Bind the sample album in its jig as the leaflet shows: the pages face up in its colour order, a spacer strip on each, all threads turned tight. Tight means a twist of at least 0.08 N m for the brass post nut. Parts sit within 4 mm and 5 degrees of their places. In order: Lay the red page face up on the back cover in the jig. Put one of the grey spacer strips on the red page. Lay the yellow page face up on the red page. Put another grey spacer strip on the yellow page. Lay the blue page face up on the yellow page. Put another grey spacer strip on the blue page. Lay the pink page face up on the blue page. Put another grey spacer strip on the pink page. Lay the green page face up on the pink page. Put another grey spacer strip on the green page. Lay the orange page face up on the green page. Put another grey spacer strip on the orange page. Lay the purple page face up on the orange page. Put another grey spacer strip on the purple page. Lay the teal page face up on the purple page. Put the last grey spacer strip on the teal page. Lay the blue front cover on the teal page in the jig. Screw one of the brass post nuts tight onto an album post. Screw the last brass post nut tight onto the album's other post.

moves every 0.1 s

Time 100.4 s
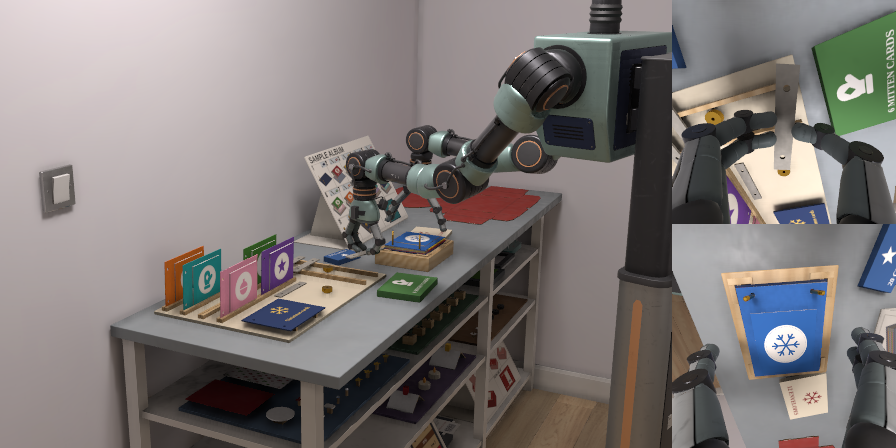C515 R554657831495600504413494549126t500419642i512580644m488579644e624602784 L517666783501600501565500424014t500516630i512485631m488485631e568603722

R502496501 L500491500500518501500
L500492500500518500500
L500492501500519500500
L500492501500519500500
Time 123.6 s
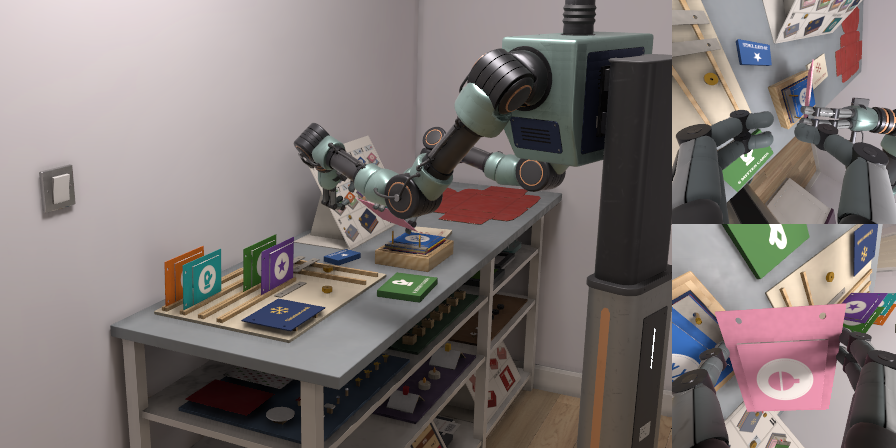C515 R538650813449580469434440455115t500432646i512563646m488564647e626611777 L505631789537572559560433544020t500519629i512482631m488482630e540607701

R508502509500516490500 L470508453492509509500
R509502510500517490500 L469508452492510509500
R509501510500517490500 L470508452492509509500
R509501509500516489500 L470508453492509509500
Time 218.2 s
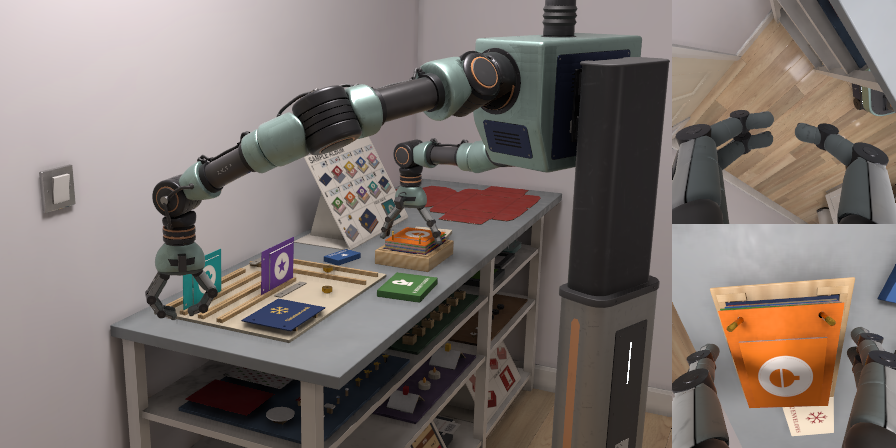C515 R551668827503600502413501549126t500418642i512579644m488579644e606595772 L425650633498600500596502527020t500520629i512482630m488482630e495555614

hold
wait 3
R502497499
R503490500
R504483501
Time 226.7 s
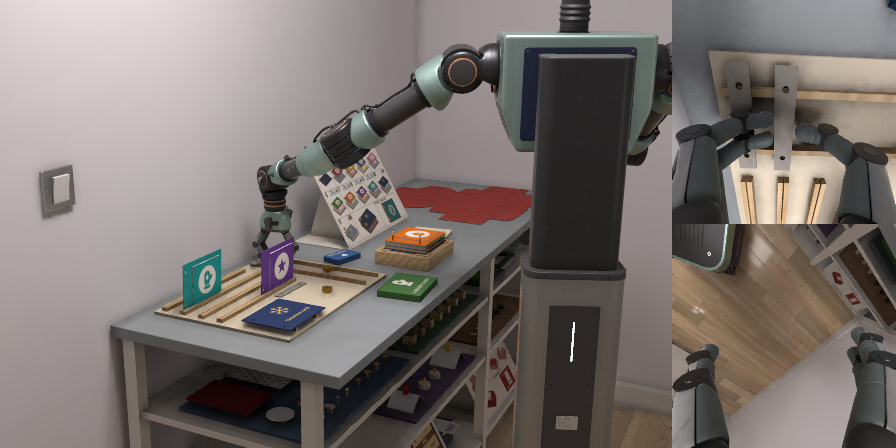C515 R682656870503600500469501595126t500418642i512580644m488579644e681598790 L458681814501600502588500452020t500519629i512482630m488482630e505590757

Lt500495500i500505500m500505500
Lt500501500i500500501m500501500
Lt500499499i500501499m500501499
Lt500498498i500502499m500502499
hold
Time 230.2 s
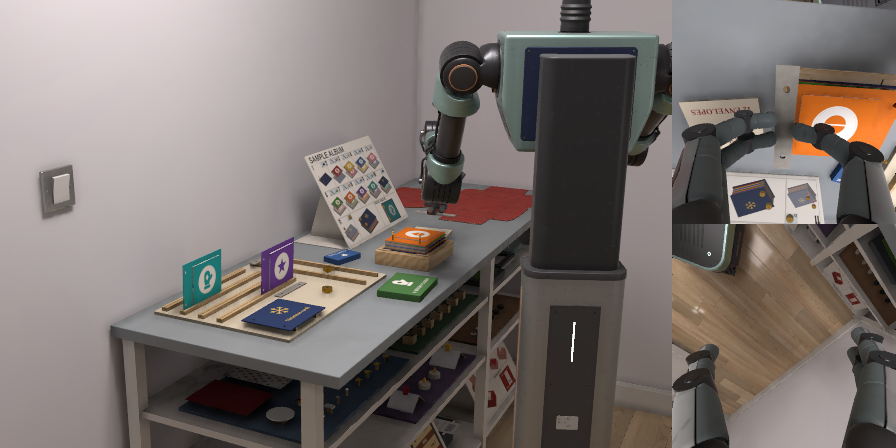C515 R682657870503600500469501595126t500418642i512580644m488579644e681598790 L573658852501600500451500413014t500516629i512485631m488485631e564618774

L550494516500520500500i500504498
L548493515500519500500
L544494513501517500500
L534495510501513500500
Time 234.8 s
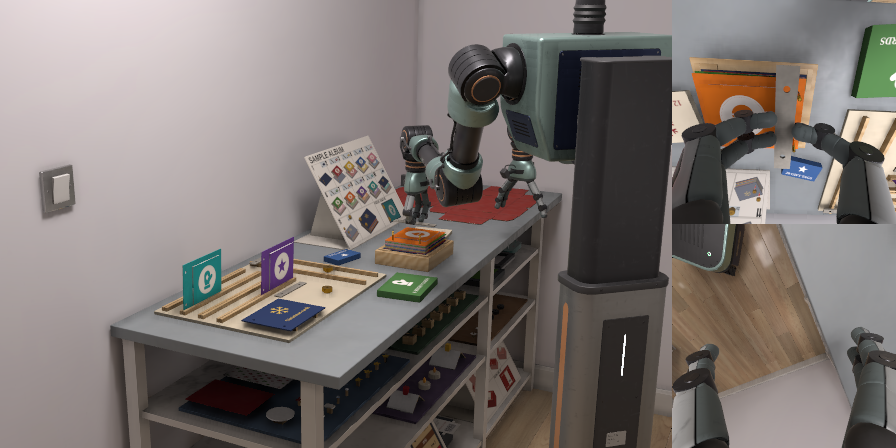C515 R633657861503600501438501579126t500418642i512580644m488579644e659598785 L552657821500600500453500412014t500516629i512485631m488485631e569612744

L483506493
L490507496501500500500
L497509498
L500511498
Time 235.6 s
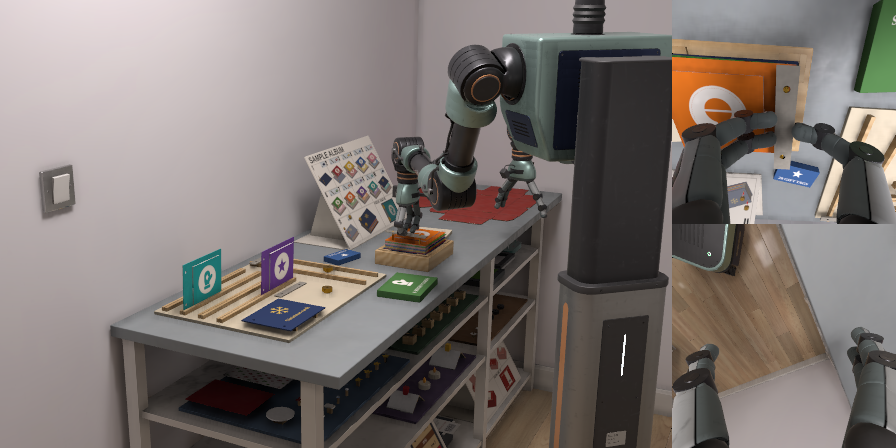C515 R633657861503600501438501579126t500418642i512580644m488579644e660598785 L547664820499600501453501412014t500516629i512485631m488485631e566614741

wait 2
L500503499
L500508499
L500511499
L501509499
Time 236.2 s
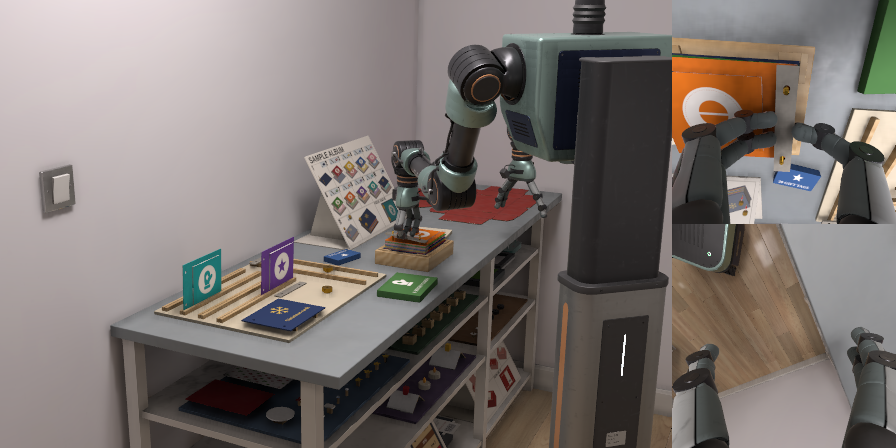C515 R633657861503600501438501579126t500418642i512580644m488579644e659598785 L547666820499600501453501412014t500516629i512485631m488485631e566614741

L501506499
hold
hold
hold
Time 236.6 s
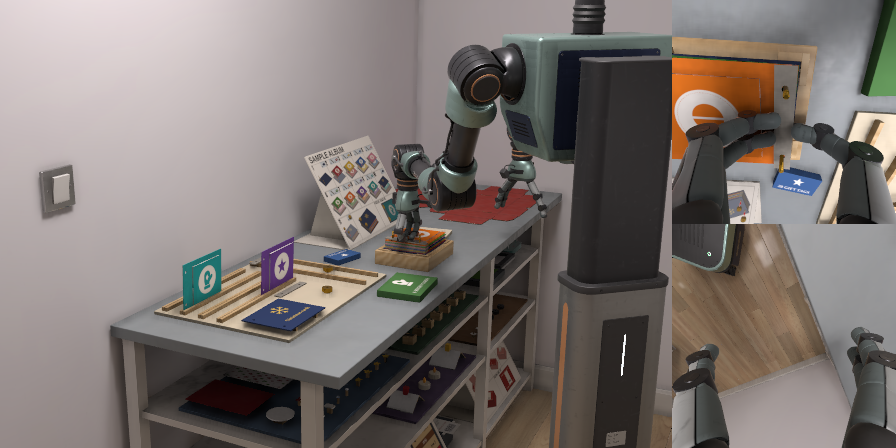C515 R633657861503600501438501579126t500418642i512580644m488579644e659598785 L547669820499600501453501412012t500516629i512489629m488485631e566614741

hold
Lm500504499
Lt500497499
L500498499t500499499m500502499
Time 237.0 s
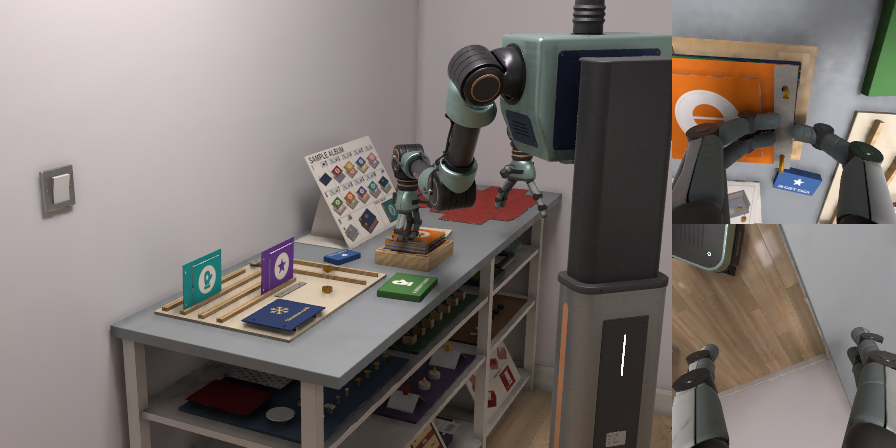C515 R633657861503600501438501579126t500418642i512580644m488579644e659598785 L547668820500600501453501412011t500515629i512489629m488485632e566614741

Lt500501500m500500499
L500497499t500502500i500498500m500498500
Lt500503500i500496500m500496500
L500492499t500504500i500493501m500495500
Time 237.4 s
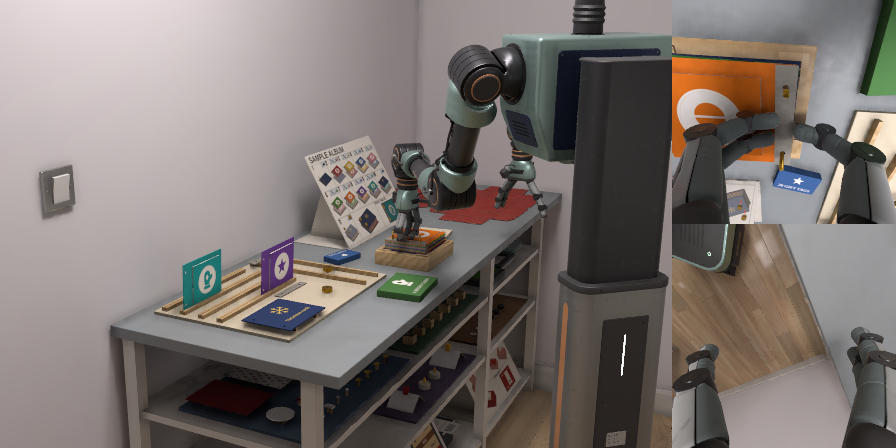C515 R633657861503600501438501579126t500418642i512580644m488579644e659598785 L547668820500600501453501412016t500518629i512487629m488482631e566614741

L501486499t500504500i500493501
L499476499500498500500i500495501
L497469500500495500500i500497501
L493472502500490500500
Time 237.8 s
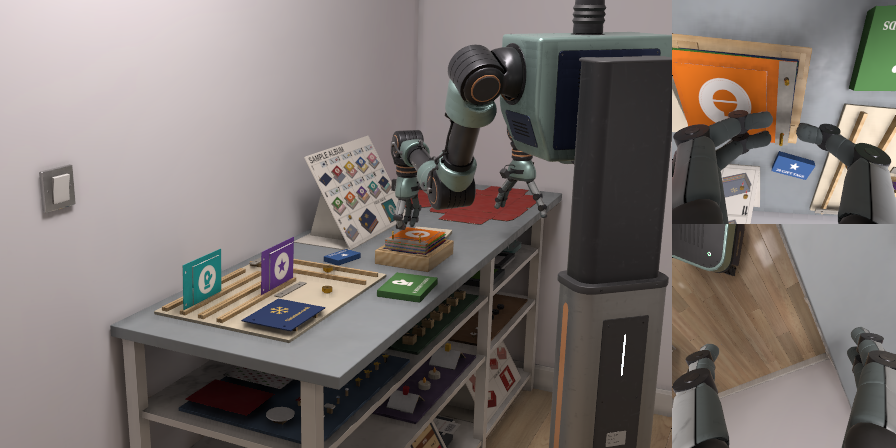C515 R633656861503600501438501579126t500418642i512580644m488579644e659598785 L546658820499600502458501409024t500521629i512481630m488480631e565613742

L490484503500485500500
L487492503500482500500
L486495503500481500500
L486495504500481500500
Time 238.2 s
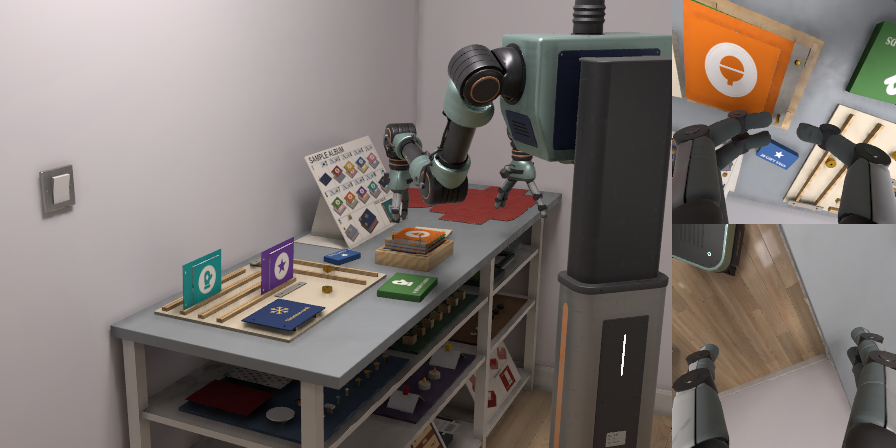C515 R633657861503600501438501579126t500418642i512580644m488579644e659598785 L540655822499600501482501402024t500521629i512480630m488480631e561611745

L487495504501481500500
L486494503501481500500
L486494503501481500500
L487494504500481500500
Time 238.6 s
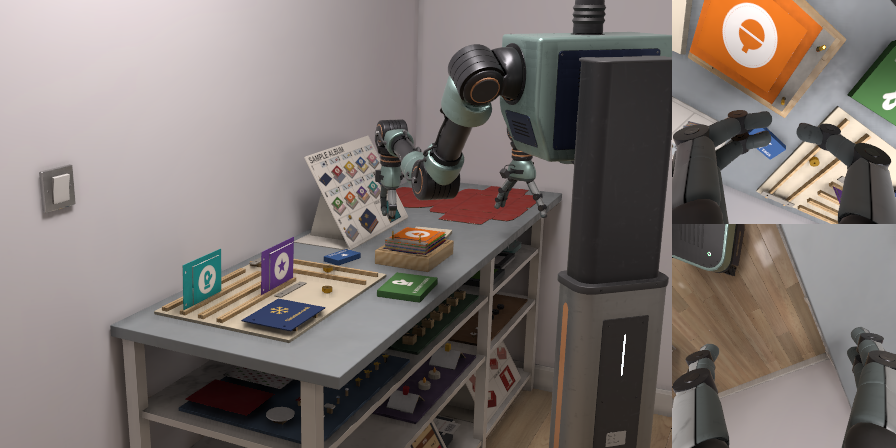C515 R633656861503600501438501579126t500418642i512580644m488579644e659598785 L535653824499600502509502400024t500521629i512480630m488480631e557609747

L487495504500481500500
L487494504501481500500
L487494504501481500500
L487494504501482500500
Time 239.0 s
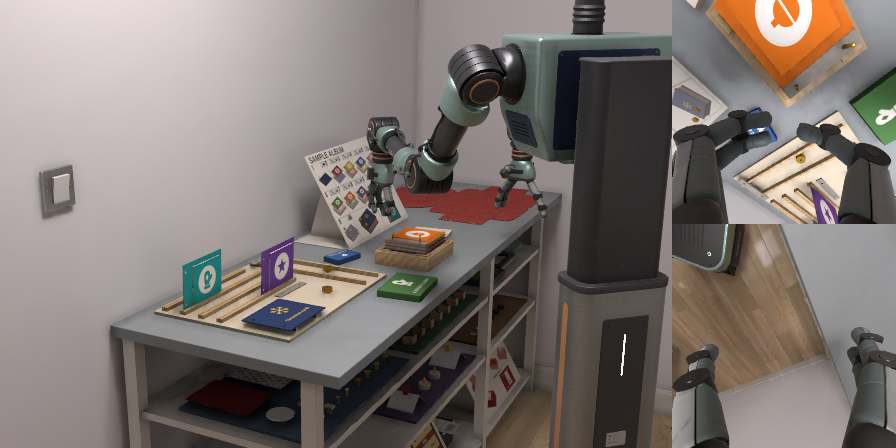C515 R633657861503600501438501579126t500418642i512580644m488579644e659598785 L529651826498600502536503407024t500521629i512480630m488480631e553607749

L486494504501481500500
L487495503500482500500
L488495503500483500500
L491495502501486500500
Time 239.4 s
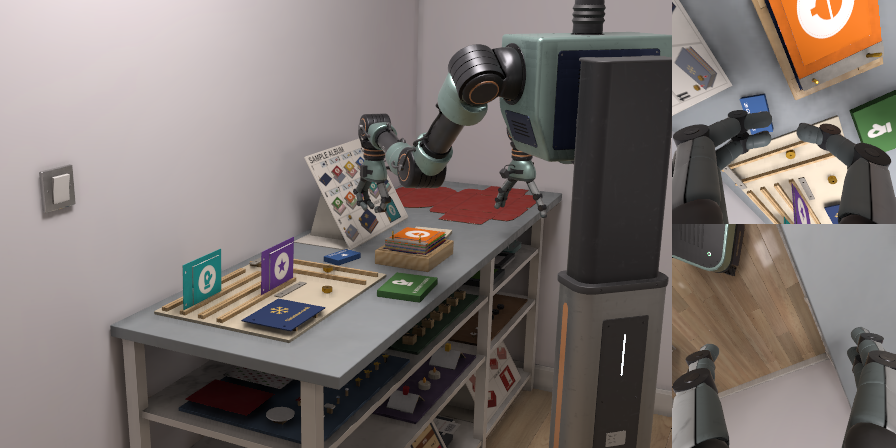C515 R633657861503600501438501579126t500418642i512580644m488579644e660598785 L523649828498600502558503419024t500521629i512480630m488480631e549603751

L494496501501490500500
L496497500500494500500
hold
hold
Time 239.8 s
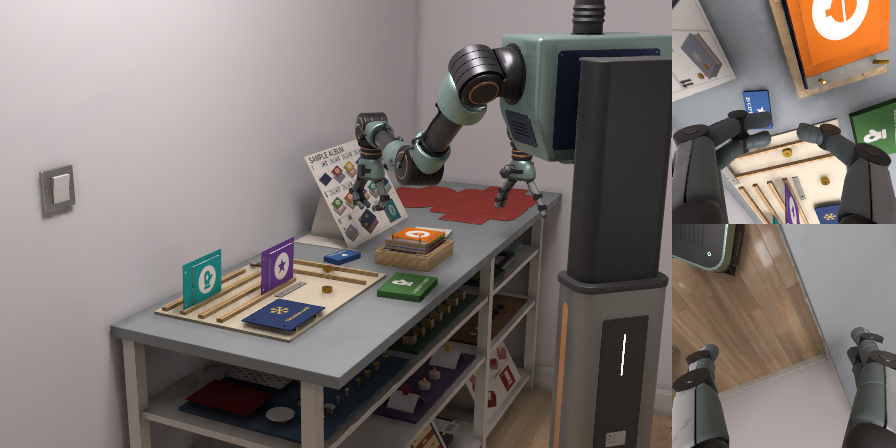C515 R633657861503600501438501579126t500418642i512580644m488579644e659598785 L522649828498600502564503423024t500521629i512480630m488480631e548602752

hold
B499501506
B498505519
B496509537
B494512551
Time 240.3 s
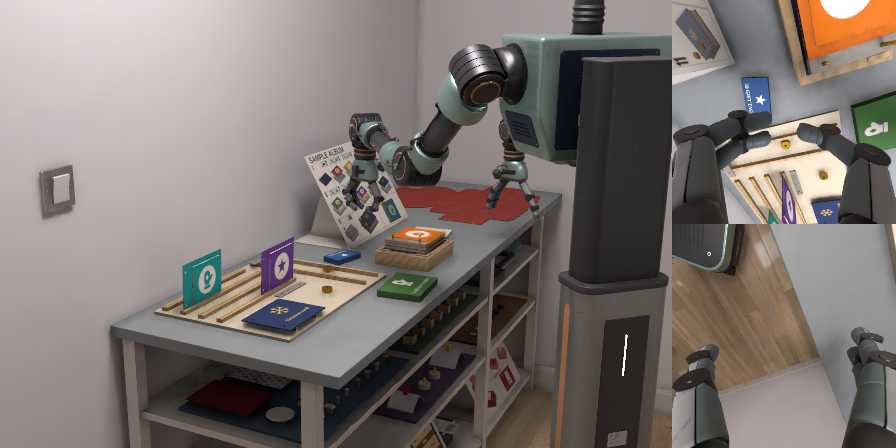C515 R627657860503600501435501576126t500418642i512580644m488579644e654598785 L517648824497600502567503426024t500521629i512480630m488480631e544602746

L497500497 B493515563
B492517570
B492517571
B492515565
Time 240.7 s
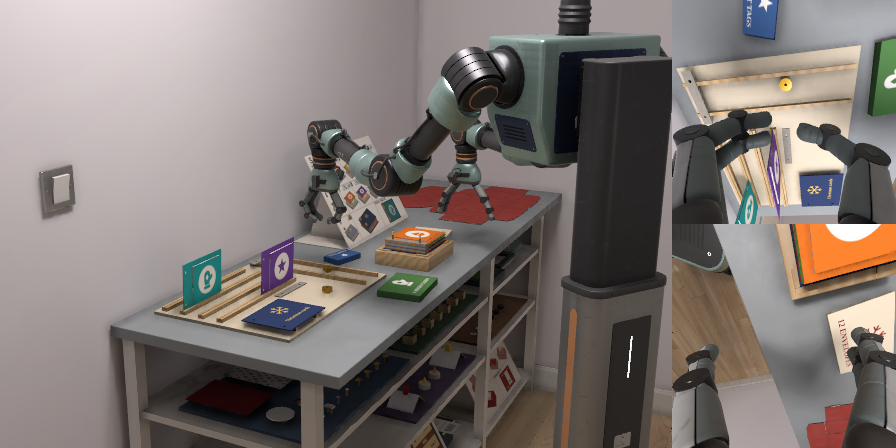C515 R587657849503600501421502561126t500418642i512580644m488579644e631598782 L487649791498600501581503441024t500521629i512480630m488480631e531602723

B494512554
B495509541
B497505525
hold
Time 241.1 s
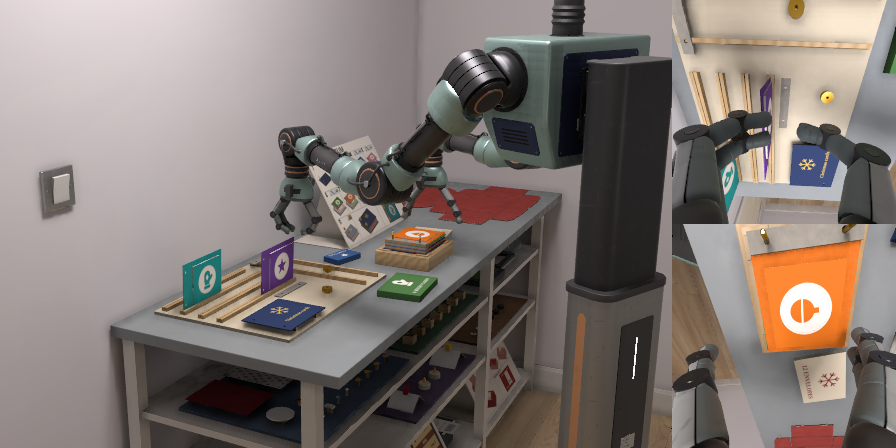C515 R565656839503600502414502551126t500418642i512580644m488579644e617598779 L473649769498600501588503452024t500521629i512480630m488480631e526602707

hold
hold
hold
hold
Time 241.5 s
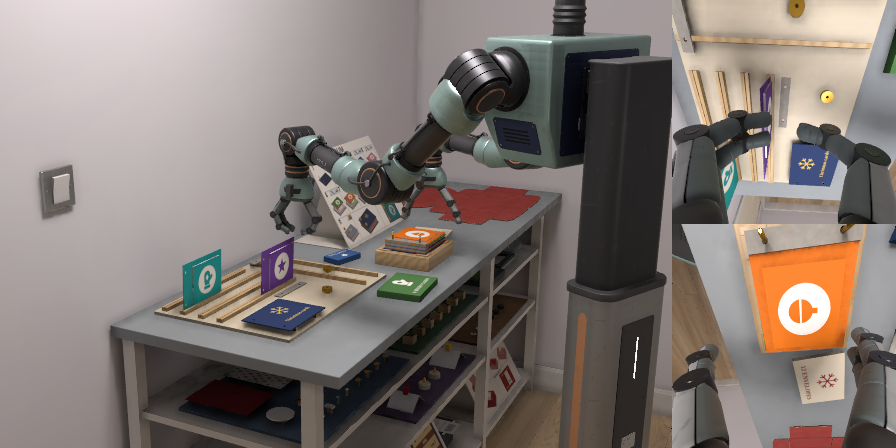C515 R566657840503600502414501551126t500418642i512580644m488579644e617598779 L474649769497600501588503452024t500521629i512480630m488480631e526602707

hold
hold
hold
hold
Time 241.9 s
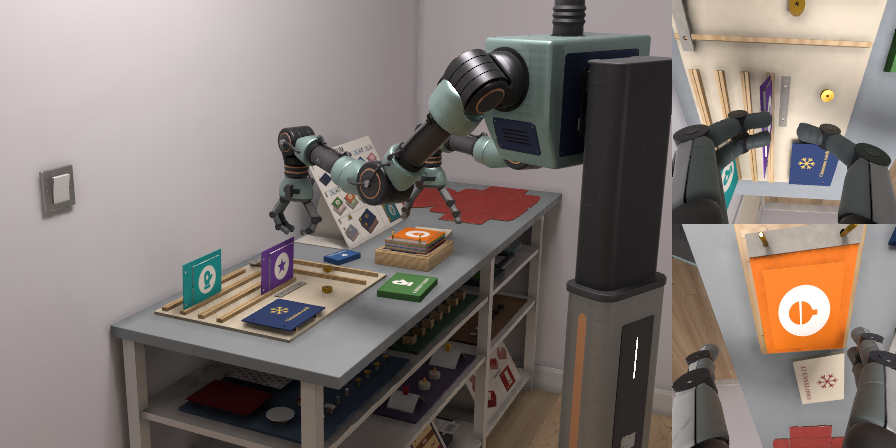C515 R565657839503600502414501551126t500418642i512580644m488579644e617598779 L474649769497600501588503452024t500521629i512480630m488480631e526602707

hold
hold
hold
L492503501t500499500m500501499
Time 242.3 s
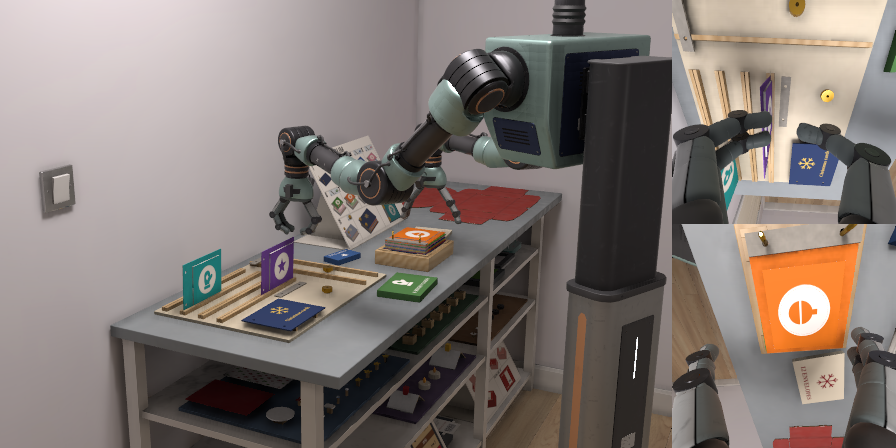C515 R565656839503600502414501551126t500418642i512580644m488579644e617598779 L473649769497600501588503452024t500521629i512480630m488480631e526602707

L484507504501499501500t500497499i500502499m500503498
L482512505t500496500i500503500m500504499
L488516504t500499500i500501500m500501500
L493518501t500498500i500502500m500501500
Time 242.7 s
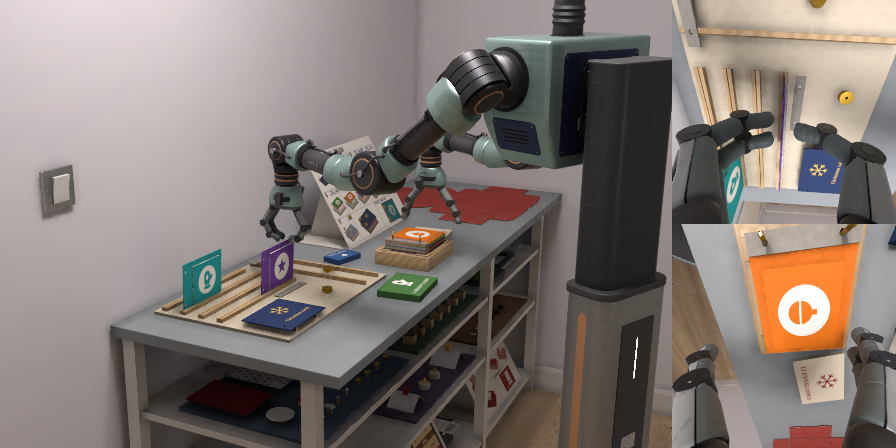C515 R565657839503600502414501551126t500418642i512580644m488579644e617598779 L467655771497600501588503453019t500518629i512482630m488482630e522597710

L498515500t500501500i500500501m500500501
L501509499t500499500i500502500m500501500
Lt500498501m500502501
Lt500499500m500501500
Lt500499500i500501500m500502500
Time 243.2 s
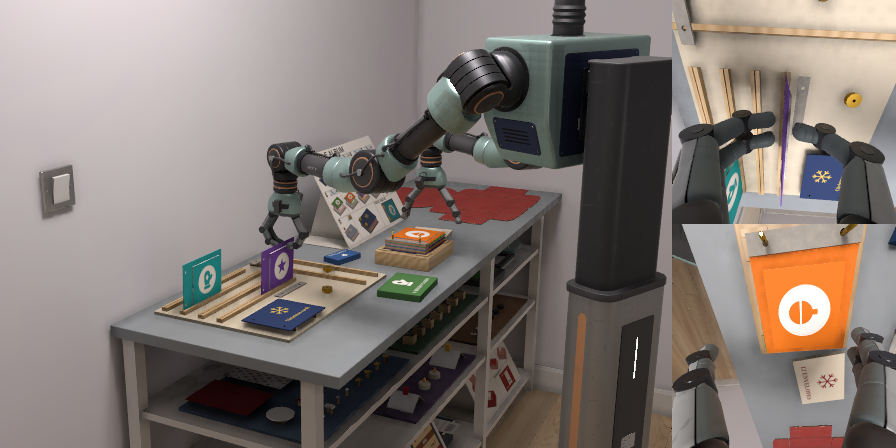C515 R565657839503600502414501551126t500418642i512580644m488579644e617598779 L466659771497600502588504453015t500517629i512484630m488484630e521597710

Lt500499499i500502499
Lt500501500i500500501m500500501
Lt500499500i500501500m500501500
Lt500496501i500504501m500505500
Li500505500
Lt500496500i500505500m500505500
Lt500496500i500505500m500505500
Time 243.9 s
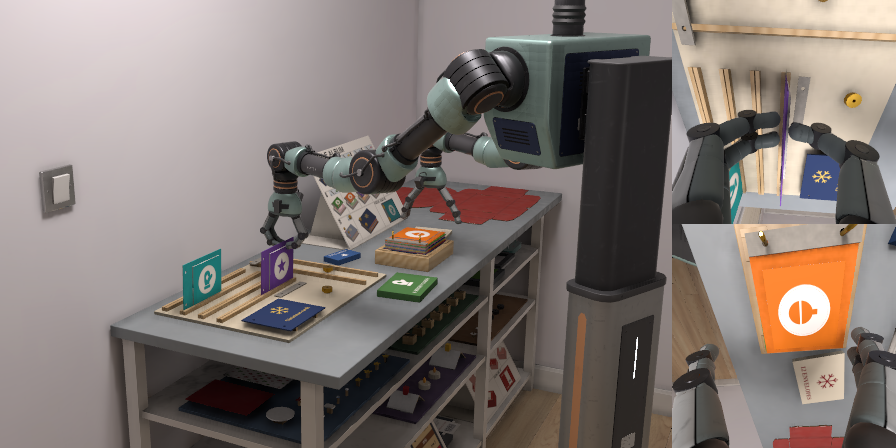C515 R565656839503600502414501551126t500418642i512580644m488579644e617598779 L466659771497600502588504453007t500513630i512489631m488489631e522597710

Li500505500m500505500
Lt500496500i500505500m500505500
Lt500500499i500501499m500501499
Lt500498497i500502498m500502498
Lt500495496i500503497m500504497
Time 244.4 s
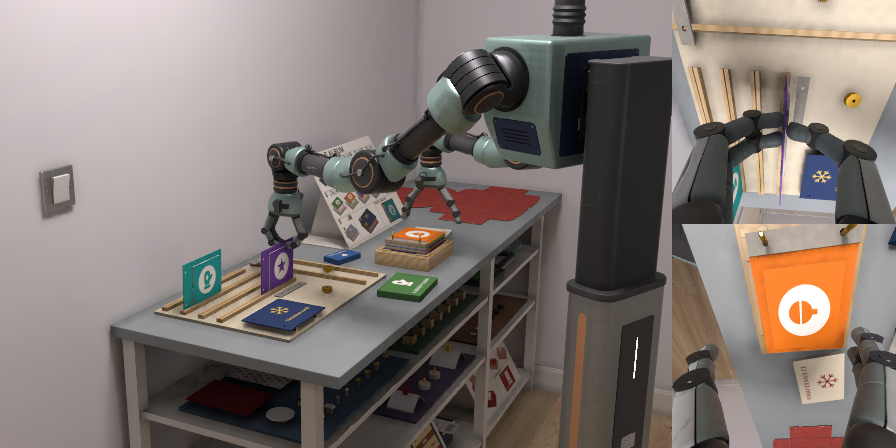C515 R565657839503600502414501551126t500418642i512580644m488579644e617598779 L466659771497600502588504453001t500511629i512493630m488493630e522597710

Li500504497
Lt500494497i500504498m500505498
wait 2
Li500505498
Rt500498499i500503498m500503498 L501497499m500505497
R500497497500497503500t500497498i500504497m500505497 L502486499
R498495494500493505500 L502473499501500501500
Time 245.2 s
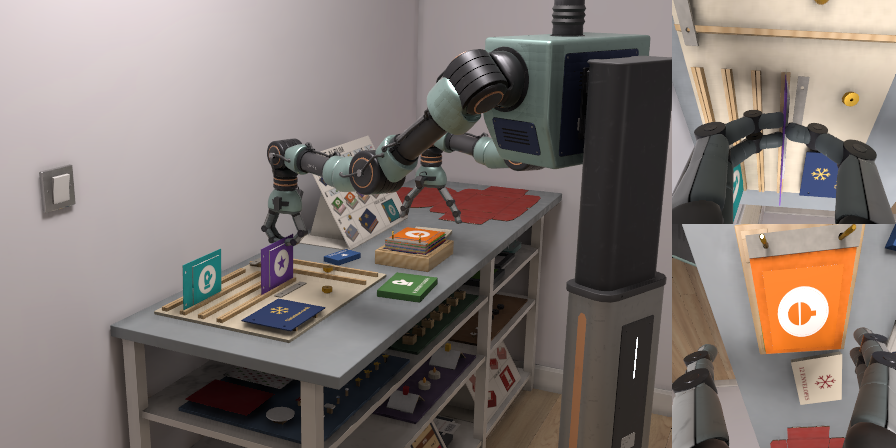C515 R565656839500600502412499548126t500416641i512582642m488583642e618599778 L466655771497600502588504453000t500510629i512493630m488493630e522597710

R497493491500490508500 L503458498502500503500
R496492490501487510500t500499499 L504449497502500504500
R495491489501485512500 L504442497502499505500
R495491489500485513500 L506444499503498504500
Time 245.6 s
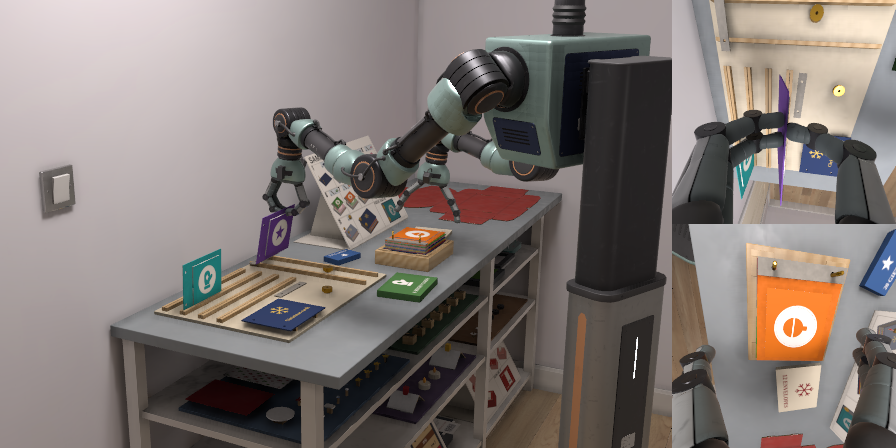C515 R562653835485599501406485531126t500415640i512583641m488584641e621604774 L467634770490599505588511454000t500510629i512493631m488493630e522599708

R494491489500485512500 L513460506503494498500
R494492490500485512500 L521479514504490492500
R494492490500485512500 L525493519504487488500
R494491490500485512500 L528499521504486486500
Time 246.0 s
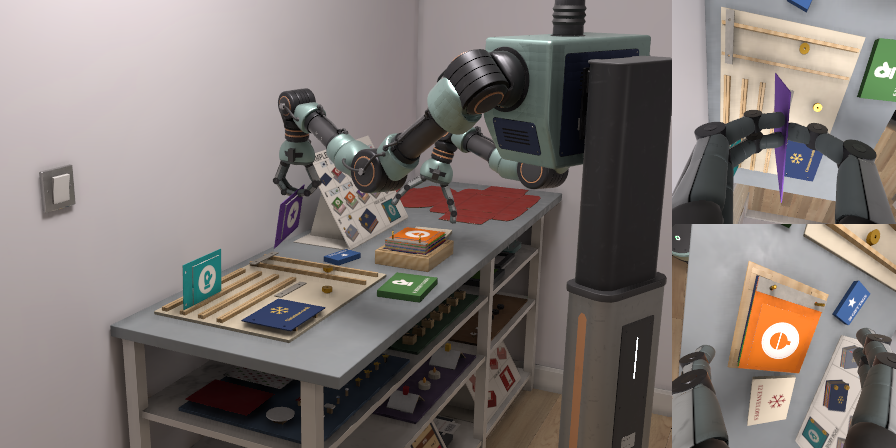C515 R559650831468595497405469510126t500415640i512583641m488584641e626609771 L476627777501599510595503468000t500510629i512493631m488493630e522596712

R494491489500486512500 L527501520504486486500
R494491489500485512500 L527502519504486486500
R494491489500485512500 L526502519504486487500
R493491490501485513500 L526502520505486487500
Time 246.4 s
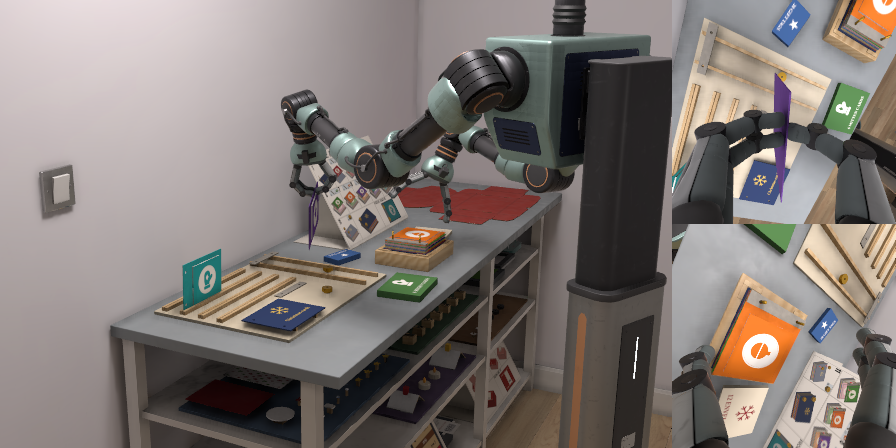C515 R555646826454588489412453490126t500415640i512583641m488584641e629611771 L487628785517597517598485487000t500510629i512493631m488493630e524595715

R494492490500485513500 L527502520505486486500
R494492490500485512500 L528503519505486486500
R493491490500485512500 L527502519505486486500
R493491489500485513500 L527503519505486486500
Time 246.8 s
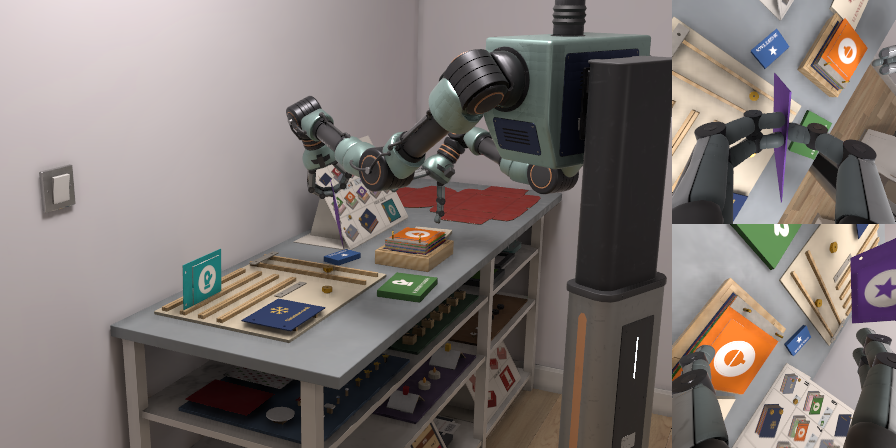C515 R553643823444580479424440474126t500415640i512583641m488584641e632611772 L497629793530591527595468503000t500510629i512493631m488493630e527596716

R494491490500485512500 L526503518504487487500
R493491489501485512500 L527503519504486487500
R493491490501485512500 L527502519505486486500
R493492490500485512500 L527502519505486486500
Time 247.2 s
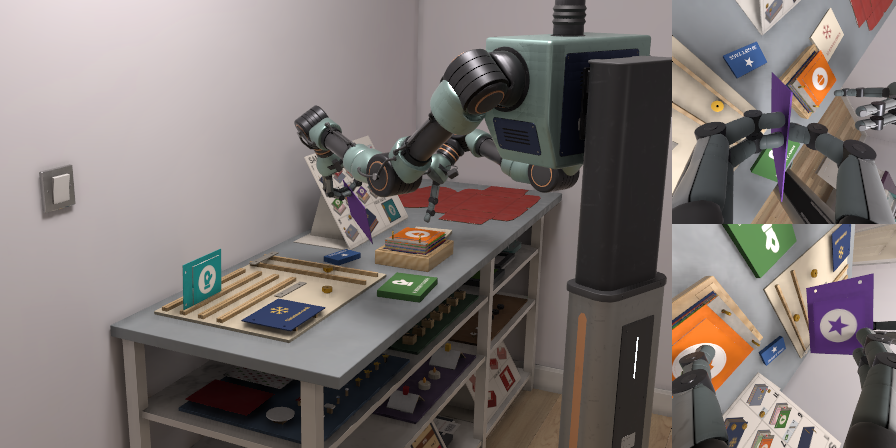C515 R549639818436569465445428457126t500415640i512583641m488584641e633611774 L510630803541581541583448520000t500510629i512493631m488493630e531599716

R493492490500486512500 L528502519505486486500
R494492491500487511500 L527503519505486487500
R496494492500490508500 L526503518504486487500
R497495495500493506500 L524502516504488488500
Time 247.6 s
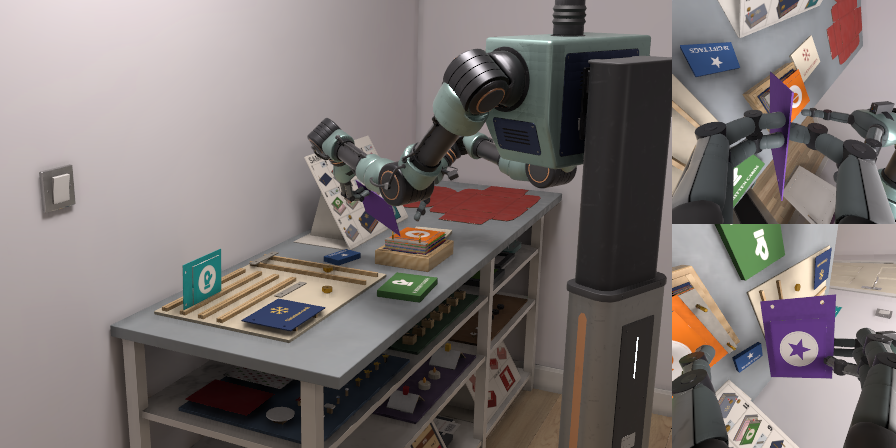C515 R546637814434560454464422450126t500415640i512583641m488584641e632609777 L521632811546570554566432532000t500510629i512493631m488493630e537604715

L519501512503491491500
R500498498 L513501508502493494500
R501499498 L507500504502496496500
hold
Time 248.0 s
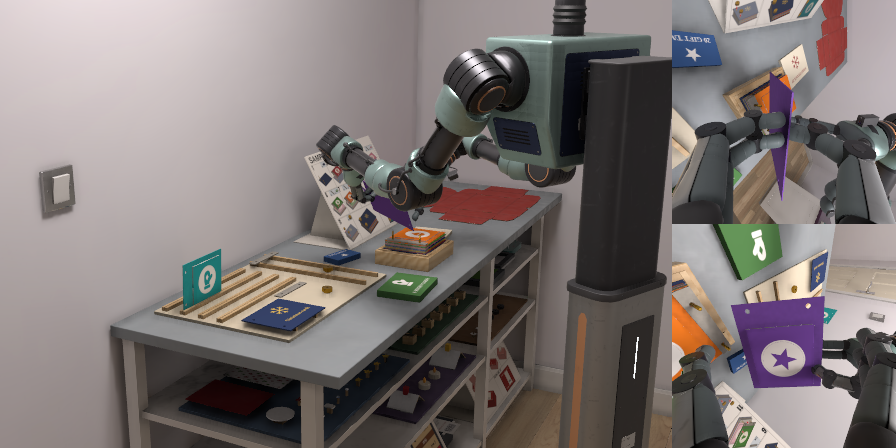C515 R546636814434559453466421449126t500415640i512583641m488584641e632608777 L525632815547565560557426535000t500510629i512493631m488493630e542606714

hold
hold
L501499499
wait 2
Lt500494498i500505497
